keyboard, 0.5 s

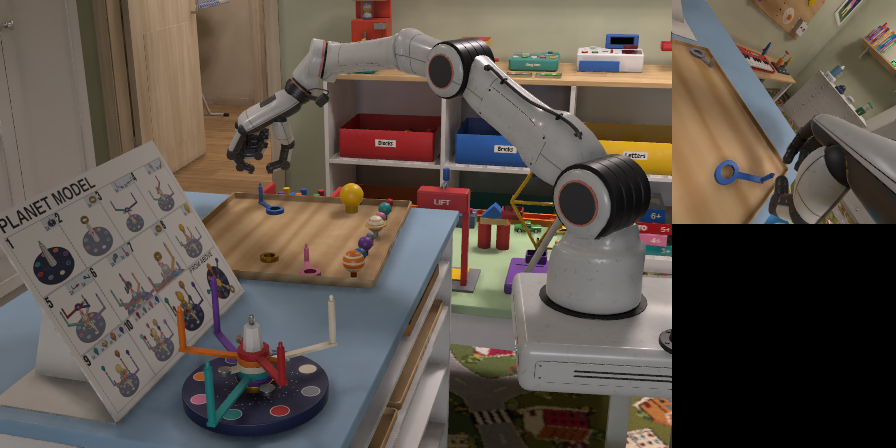R -183 516 1824, -8 99 11, -99 -7 -15, 11, tips 24 44 154, 25 90 156, 9 62 106, -14 57 94, -30 56 84. Base. Camera 590, -1 33 94, 100 2 0

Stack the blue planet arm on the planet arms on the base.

> f6 w2 x1
